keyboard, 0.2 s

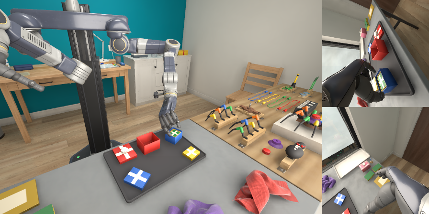R -354 179 356, 66 75 -3, -37 29 -88, 96, tips 15 -12 123, 21 106 124, 4 106 125, -13 107 122, -28 104 102. L 72 392 559, 47 81 -34, 59 0 81, 41, tips 15 -8 125, 15 -85 126, 6 -44 73, -10 -40 64, -22 -40 57. Base. Camera 451, 2 45 89, 100 -4 0

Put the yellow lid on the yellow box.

L> d1 r8 s1 e1
